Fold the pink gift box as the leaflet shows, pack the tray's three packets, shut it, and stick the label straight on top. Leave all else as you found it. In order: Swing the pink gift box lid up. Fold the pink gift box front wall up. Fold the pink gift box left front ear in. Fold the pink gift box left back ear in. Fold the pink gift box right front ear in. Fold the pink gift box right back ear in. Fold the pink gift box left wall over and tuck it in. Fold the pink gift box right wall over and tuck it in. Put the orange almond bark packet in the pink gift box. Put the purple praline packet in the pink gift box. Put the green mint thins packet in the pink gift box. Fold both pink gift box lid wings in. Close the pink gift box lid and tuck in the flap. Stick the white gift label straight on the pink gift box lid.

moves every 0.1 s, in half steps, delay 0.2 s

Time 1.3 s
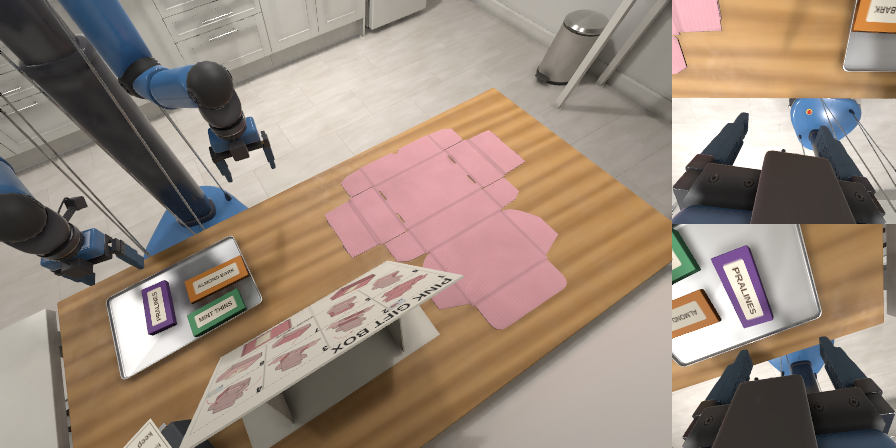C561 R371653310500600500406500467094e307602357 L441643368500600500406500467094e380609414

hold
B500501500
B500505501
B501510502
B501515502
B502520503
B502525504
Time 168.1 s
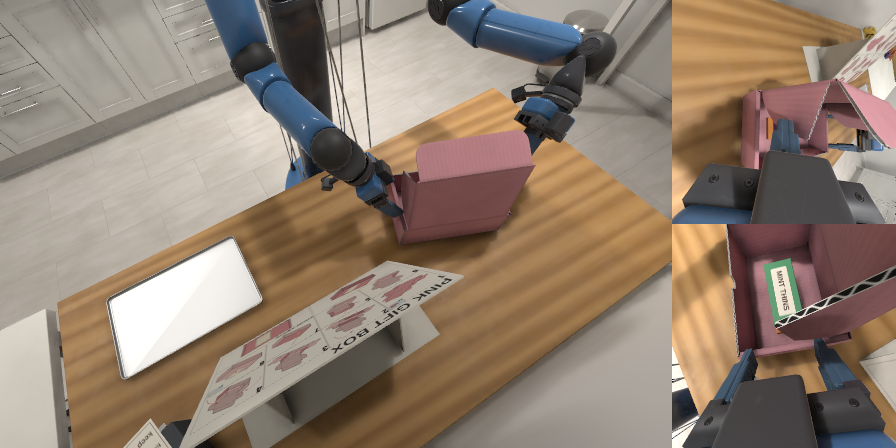C561 R525654353557582508513500401080e447606414 L584635356453568444416446505000e558599450

L472504451467484483500
L478502445476490486500
L484504440485494492500
L488506442493496498500
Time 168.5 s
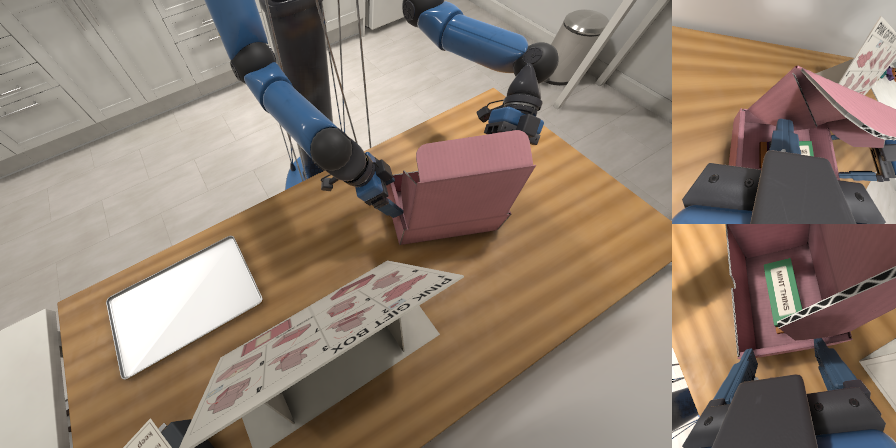C561 R525654353557582508513500401080e447606414 L575636348472555421408461506000e547604460

L496504461497498500500
L504502489500500500500
L512504524508504504500
L522504552516508510500
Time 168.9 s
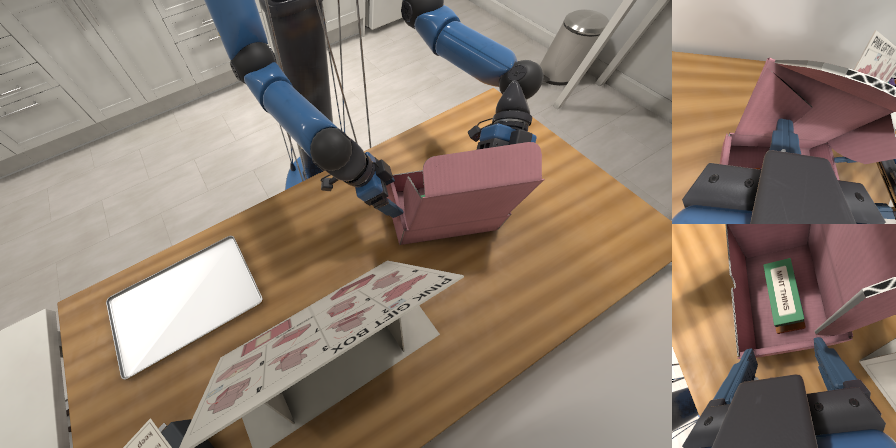C561 R525654353557582508513500401080e447606414 L572636338477550416406465506000e546603456

L530502555524510514500
L535500549530514517500
L539500535534516519500
L543502524535518520500
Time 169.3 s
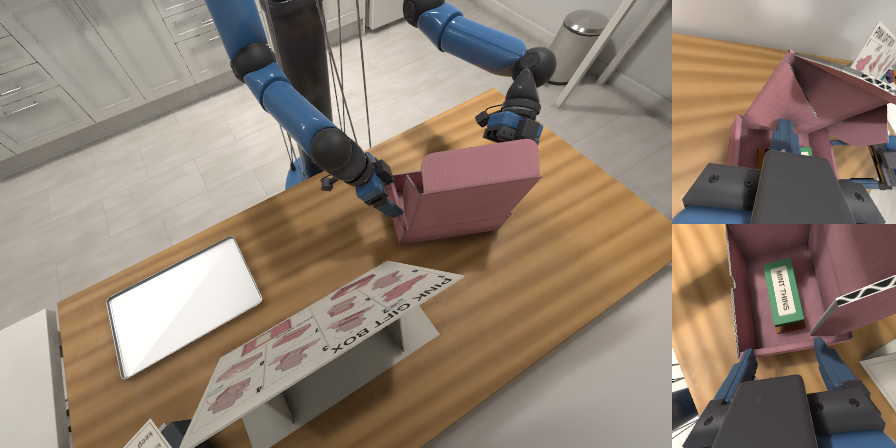C561 R525654353557582508513500401080e447606414 L575636348470557423409459506000e548603458

L555502519530514517500
L560504523519508510500
L534504550508506504500
L500502578503506497510
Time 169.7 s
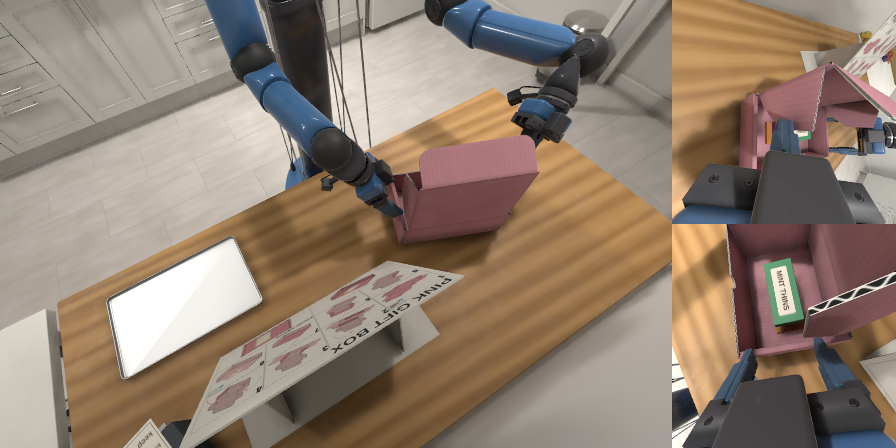C561 R525655353557582508513500401080e447606414 L585635355453567442416446505000e560598449

L479496590498510491507
L471488584494516484512
L459476557491530471500
L448466528490544459517
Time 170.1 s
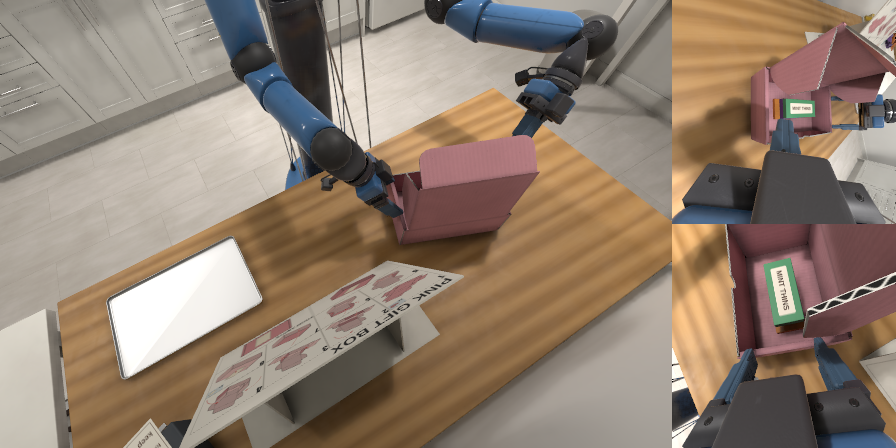C561 R525655353557582508513500401080e447606414 L587634371451569446416447509000e558601456

L444460502487550453500
L448458484486552452509
L448458475486552452500
L451458473486552452508
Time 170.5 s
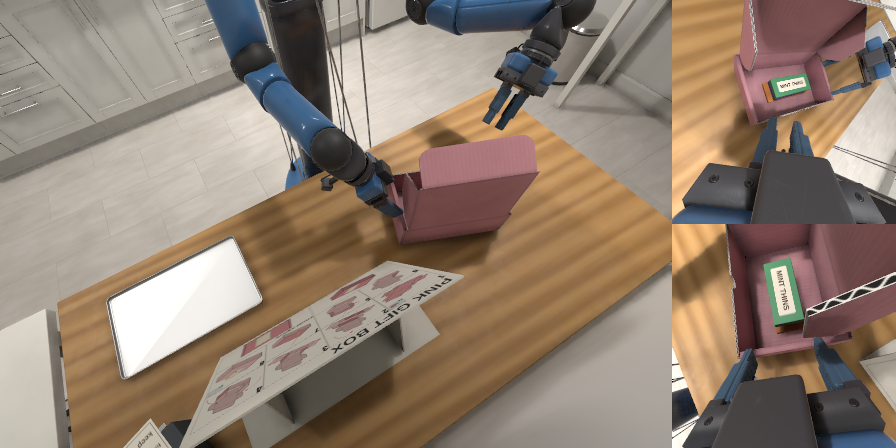C561 R525655353557582508513500401080e447606414 L576627380458578453411475537021e549604463

L451458473484552453500
L452456470484550453509
L453456466484550453500
L457456458486550455507
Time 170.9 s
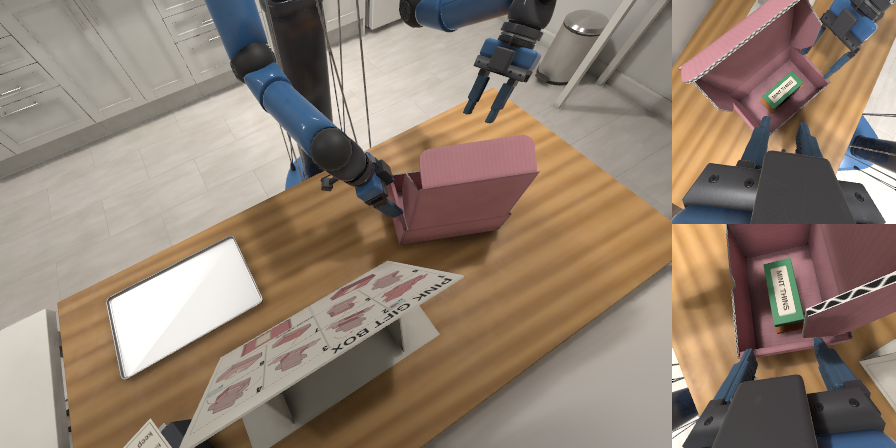C561 R525655353557582508513500401080e447606414 L564617376472586458431512571037e545604460

L464460439488544458500
L473466421489538465500
L487478409492526478500
L502490405495512488500
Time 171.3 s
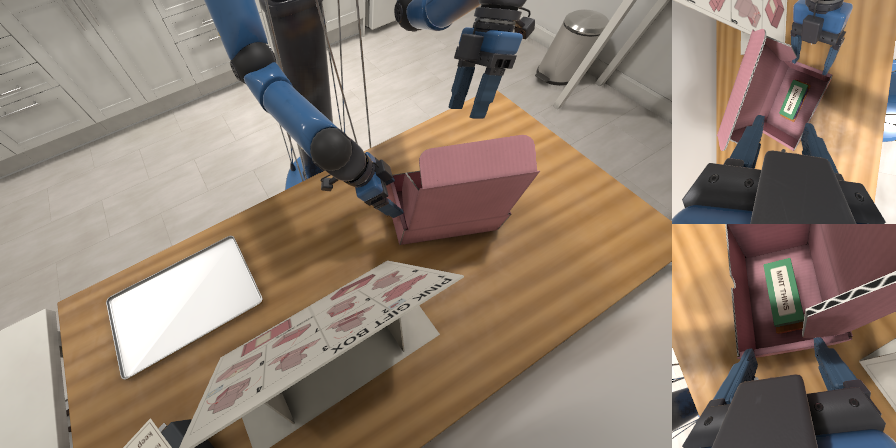C561 R525655353557582508513500401080e447606414 L554607367487589455470539587053e542603453

L510496406498506494500
L512500414
L508502447500500500500
L505502481500500500500
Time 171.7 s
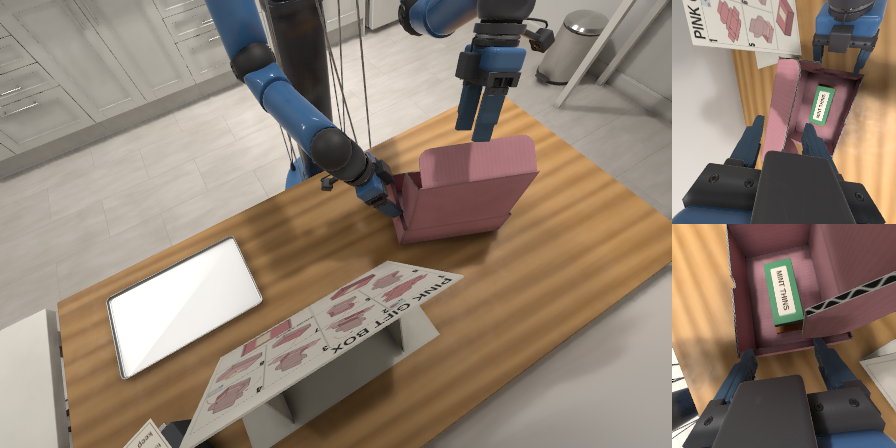C561 R525655353557582508513500401080e447606414 L553603347492588453487546588053e543597438

hold
L505504496
hold
hold
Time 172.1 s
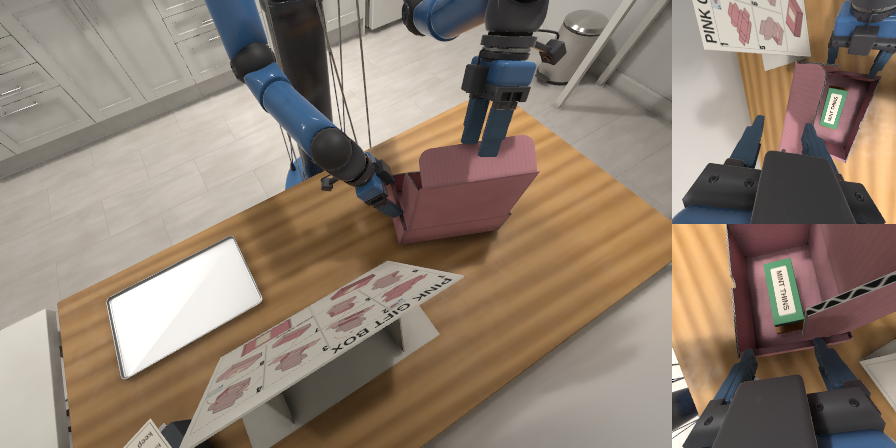C561 R525655353557582508513500401080e447606414 L553602341492588453488546588053e544594433

L506506495
hold
hold
hold
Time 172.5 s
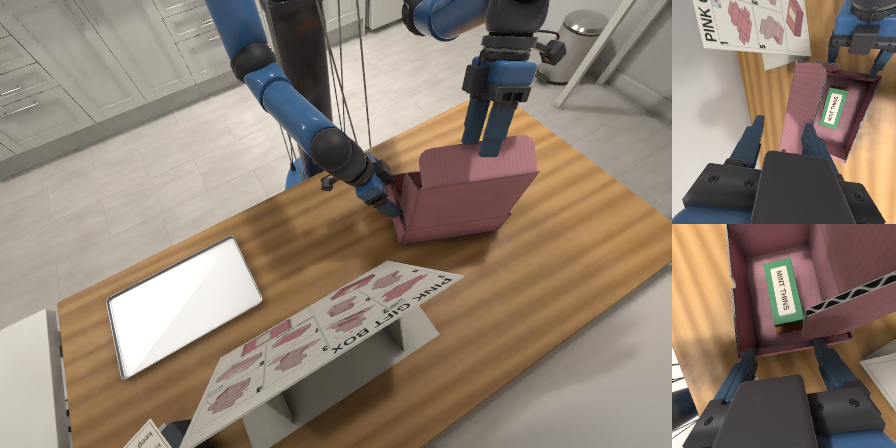C561 R525655353557582508513500401080e447606414 L554603341492588453488546588053e544594434

L502518506
L501532520
L500532531
L498528538
L498528538
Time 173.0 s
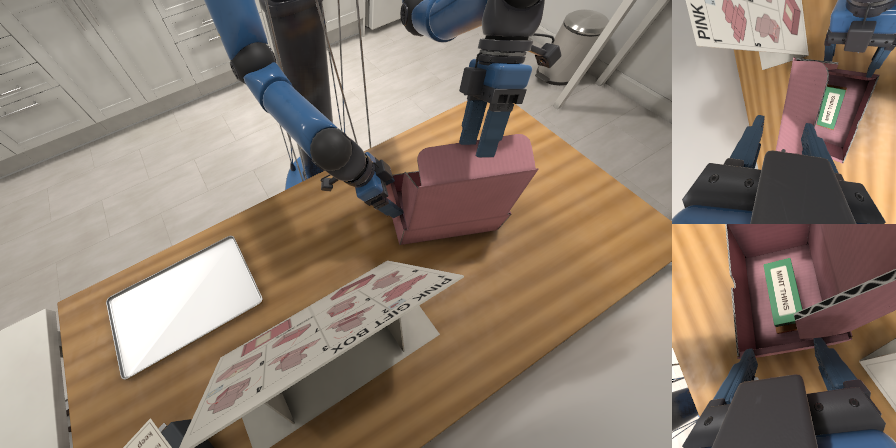C561 R525655353557582508513500401080e447606414 L553606344492588453488546588053e543596437

L497530537
L497532537
L498534535
L497536534500500500503
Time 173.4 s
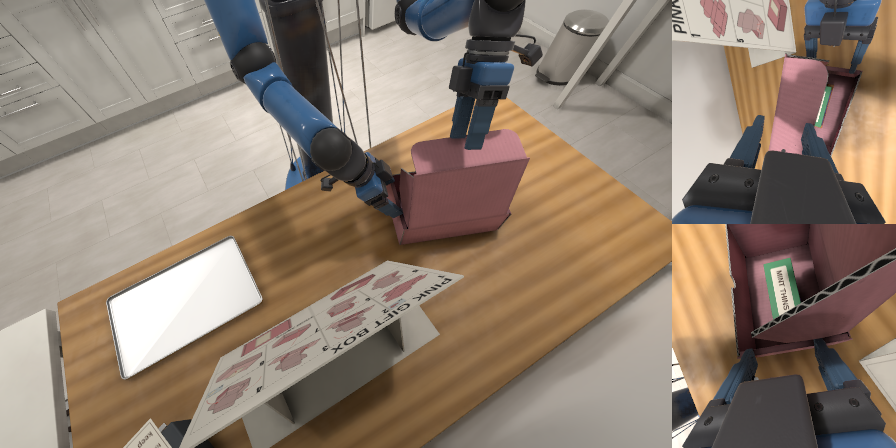C561 R524655353557582508513500401080e447606414 L552611353492588453488546588053e541601447

L497536528
L500524516
hold
hold
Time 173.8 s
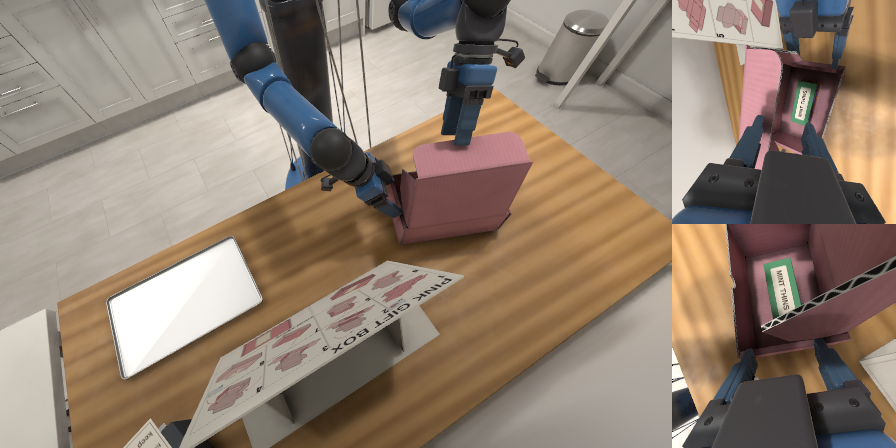C561 R524655353557582508513500401080e447606414 L551618362493588452488547588054e539604457

hold
hold
hold
hold
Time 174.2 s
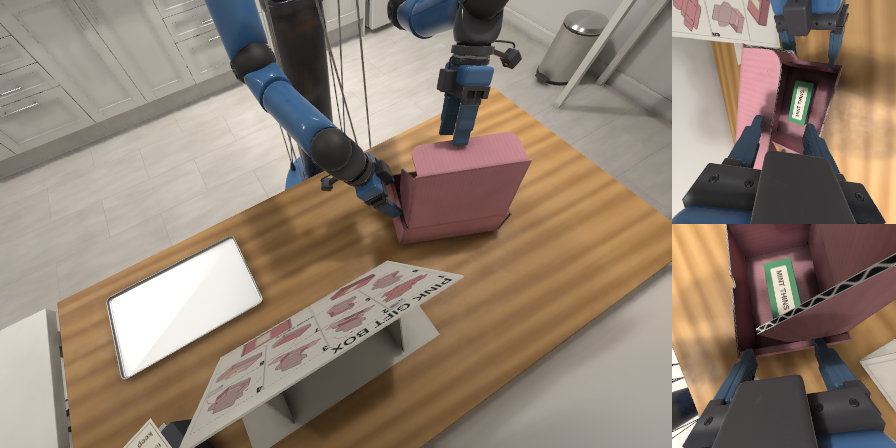C561 R524655353557582508513500401080e447606414 L551619363493588452488547588056e538605459

L505476488
L505448478
L508442462
L509454445
L512470430
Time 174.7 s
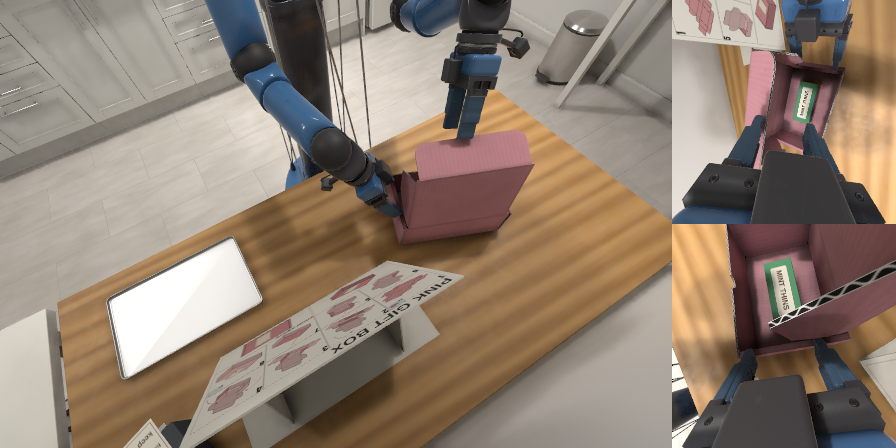C561 R524655353557582508513500401080e447606414 L551611360493588453488546588056e540603454

L514484420501502502500
L515488418
L514494423
L509514451
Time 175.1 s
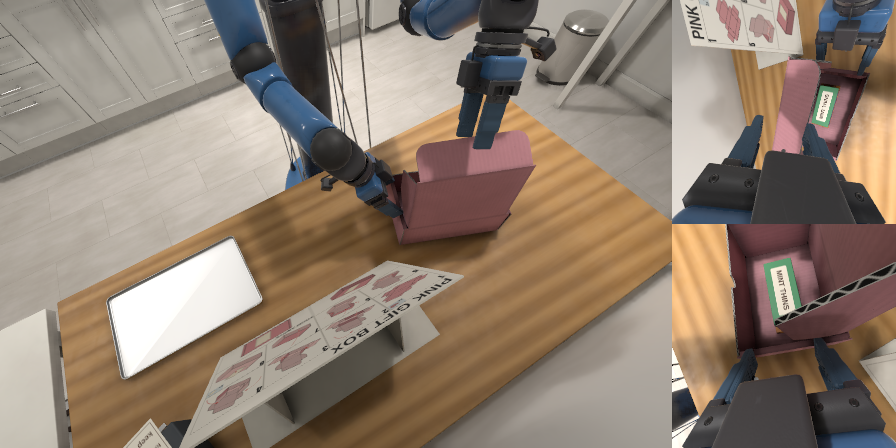C561 R524655353557582508513500401080e447606414 L553604345492588453488546588056e543597439

L505532481
L503526495
hold
L503506495
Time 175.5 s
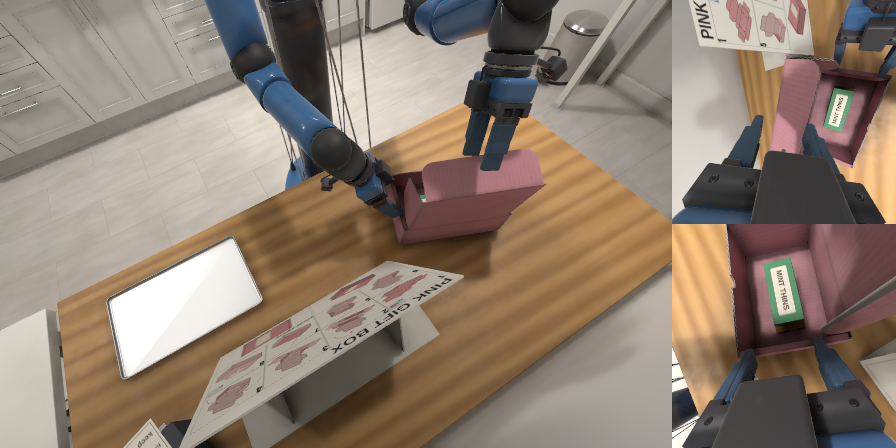C561 R524655353557582508513500401080e447606414 L554607338492588454488545588056e544594432

hold
L503502495
L503482497
L503460497
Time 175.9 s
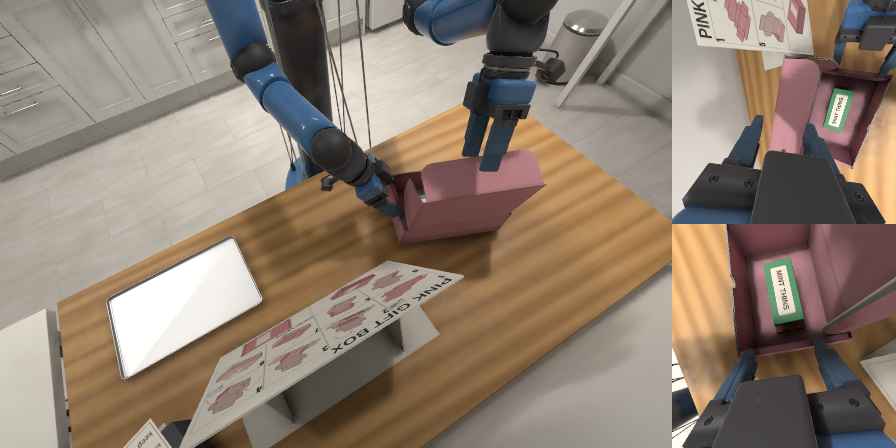C561 R524655353556582508513500401080e447606414 L554607338492588453488546588056e544594433

L504452492
L504454483
L507470465
L510486453
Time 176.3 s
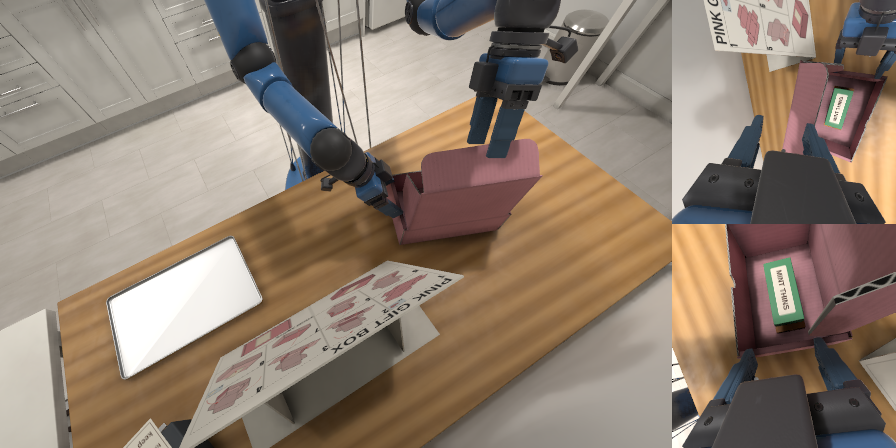C561 R524655353557582508513500401080e447606414 L554598338492588453488546588056e545592430

L507496465
hold
L503504495
hold
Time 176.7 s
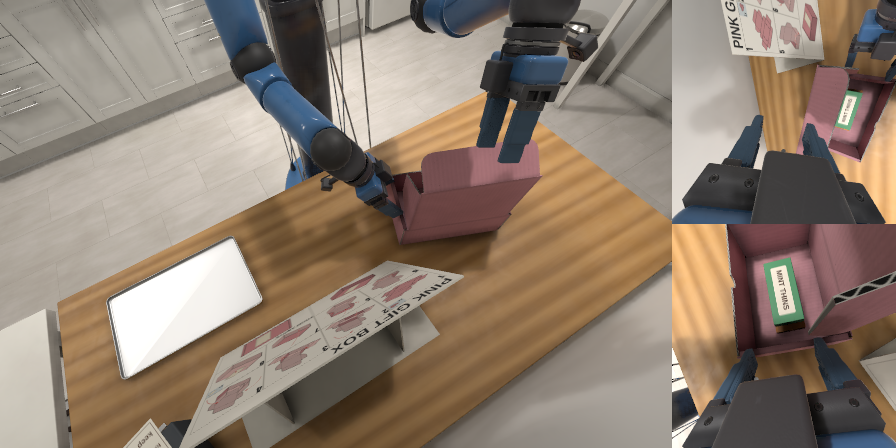C561 R524655353557582508513500401080e447606414 L555594331492588453488546588056e546587423

L503508495
L504530492506500501500
L504554489514500501500
L504564489515498503500
